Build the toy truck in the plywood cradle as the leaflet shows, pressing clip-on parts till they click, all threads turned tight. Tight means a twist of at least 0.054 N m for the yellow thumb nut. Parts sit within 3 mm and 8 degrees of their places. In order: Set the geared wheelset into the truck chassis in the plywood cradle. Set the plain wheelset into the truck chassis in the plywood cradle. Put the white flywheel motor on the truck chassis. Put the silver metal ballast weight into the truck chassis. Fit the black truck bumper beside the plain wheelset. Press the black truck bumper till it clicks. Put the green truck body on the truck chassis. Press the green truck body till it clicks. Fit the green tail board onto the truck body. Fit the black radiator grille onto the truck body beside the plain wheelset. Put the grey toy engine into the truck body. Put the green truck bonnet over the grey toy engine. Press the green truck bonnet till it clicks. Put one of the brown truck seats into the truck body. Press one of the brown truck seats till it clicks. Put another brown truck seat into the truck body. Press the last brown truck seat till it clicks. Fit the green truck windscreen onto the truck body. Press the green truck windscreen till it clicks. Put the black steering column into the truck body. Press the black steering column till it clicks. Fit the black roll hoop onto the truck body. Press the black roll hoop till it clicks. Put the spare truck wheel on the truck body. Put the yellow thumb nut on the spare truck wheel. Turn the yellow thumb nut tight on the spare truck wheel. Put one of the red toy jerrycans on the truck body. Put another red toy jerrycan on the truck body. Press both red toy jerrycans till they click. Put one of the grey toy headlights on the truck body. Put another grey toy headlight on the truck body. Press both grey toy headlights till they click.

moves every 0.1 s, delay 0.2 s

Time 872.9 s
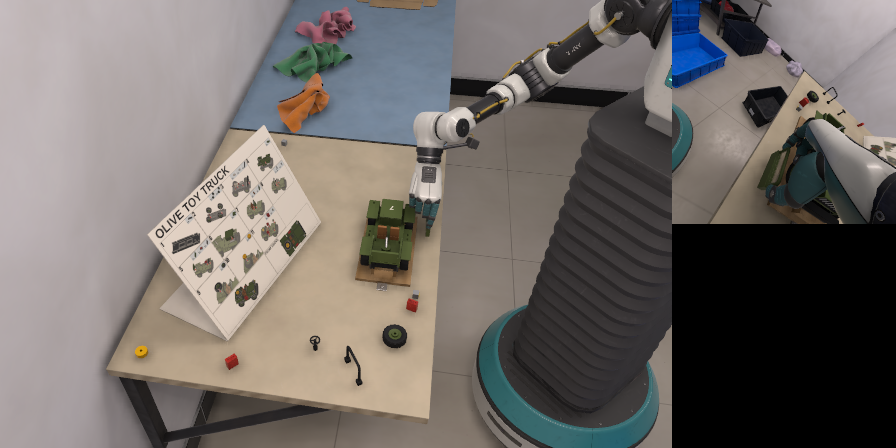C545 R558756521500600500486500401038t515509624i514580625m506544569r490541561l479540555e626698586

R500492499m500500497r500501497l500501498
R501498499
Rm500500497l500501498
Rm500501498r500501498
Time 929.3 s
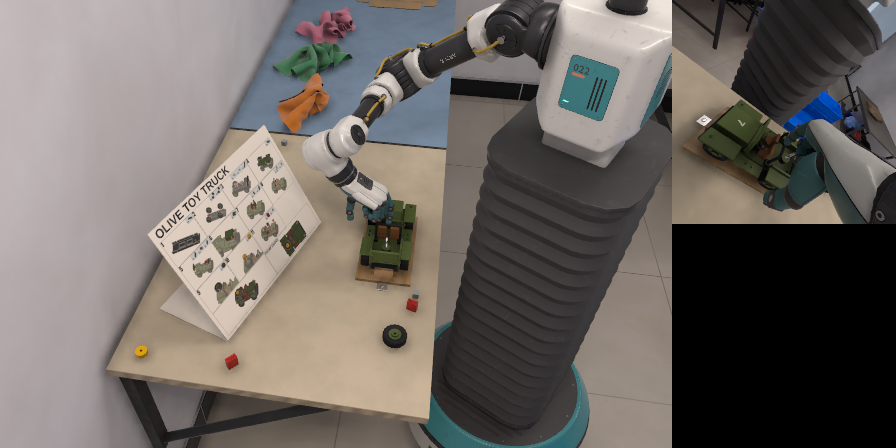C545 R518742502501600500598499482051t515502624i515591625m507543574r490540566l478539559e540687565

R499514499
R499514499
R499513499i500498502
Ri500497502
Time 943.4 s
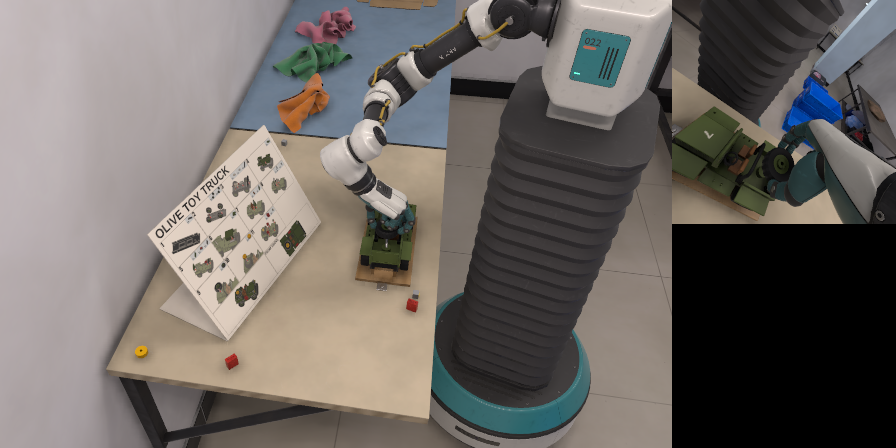C545 R528738491500600502598501481046t515516624i524577625m506577625r490542556l478542551e535690563

R501510501
R502509501
hold
hold
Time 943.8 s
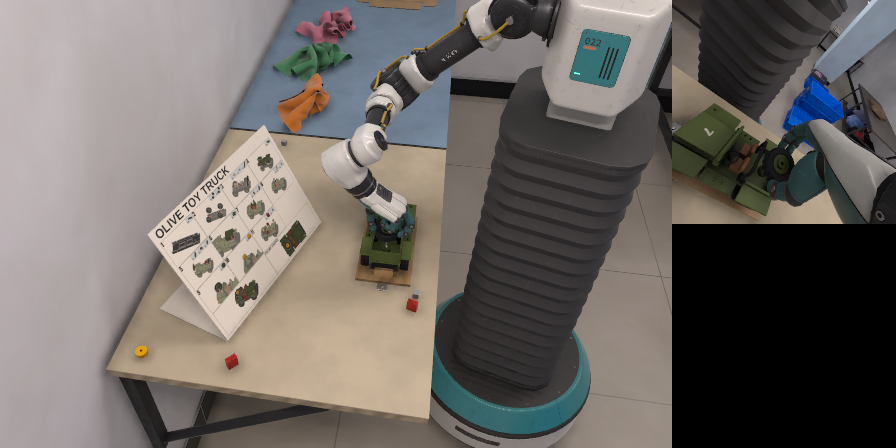C545 R528741491499600502598501481046t515516624i524577625m506577625r490542556l478542551e538692562

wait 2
R501498500501500501500
R500499500
R501503500
R501507500
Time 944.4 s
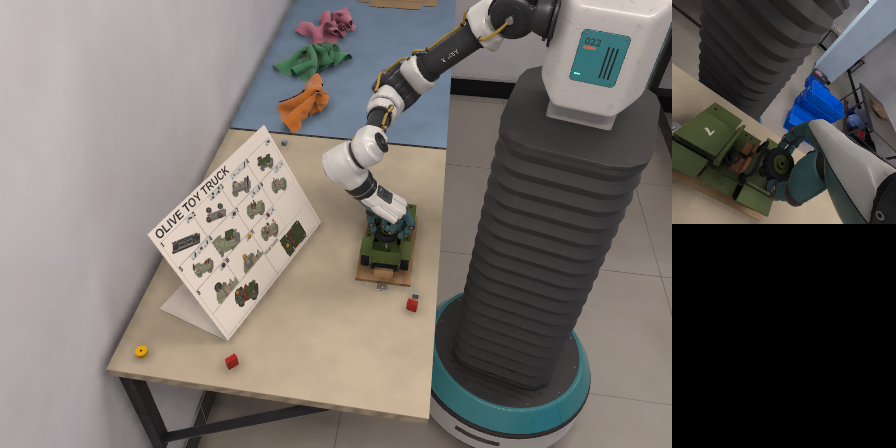C545 R528741491498600503598502481046t515516624i524577625m506577625r490542556l478542551e538692562

R501509500
R500509500501500500500
R501509500
R501509500
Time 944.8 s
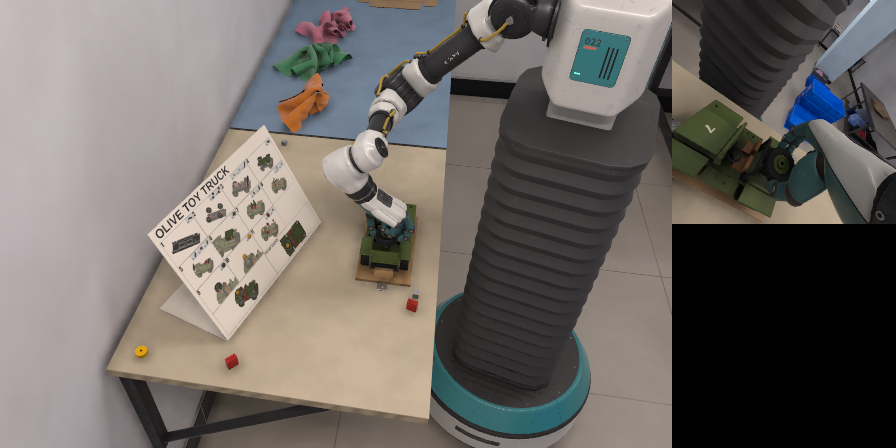C545 R528745491498600503598502481046t515516624i524577625m506577625r490542556l478542551e539694561

R501509500
R501508500
hold
hold
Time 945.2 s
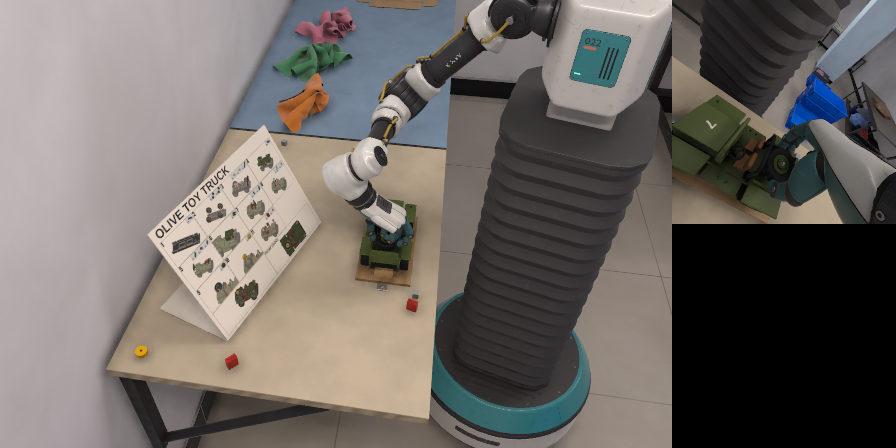C545 R528749491499600504598502481046t515516624i524577625m506577625r490542556l478542551e542697559

R501499499
hold
hold
Rt501509499i500496500m500496500
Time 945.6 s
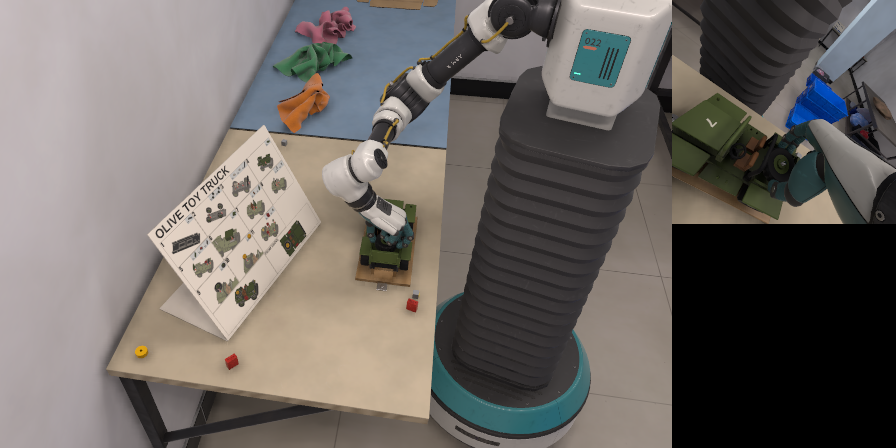C545 R528750491498600504598502481046t515516624i524577625m506577625r490542556l478542551e543698559

Rt499500500i500499500m500499500
Rt500498500i500502500m500502500
Rt500496500i500504500m500504500
Rt501491500i500510500m500510500r500499502l500499501
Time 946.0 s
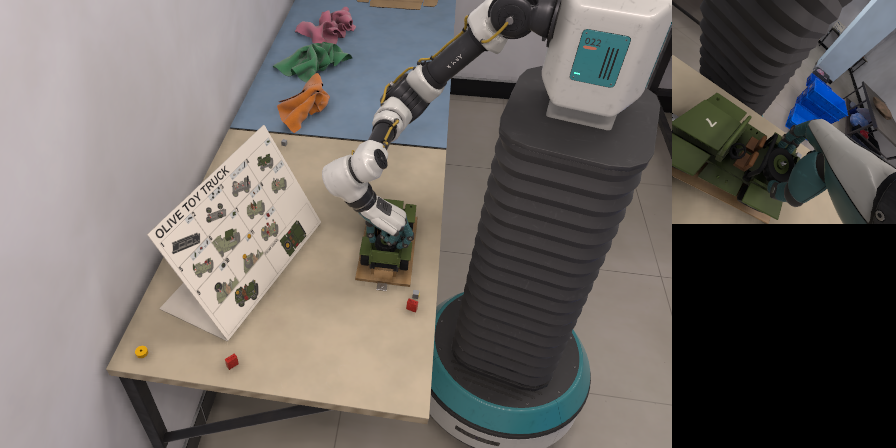C545 R528750491498600504598502481050t514514624i524578626m506579625r490542556l478542551e543698559

Rm500508500r501497503l501498505
Rt500495500i500505500m500506500r500499506l500499503
Rt500499500r500499504l501498504
Rm499500500l501498503
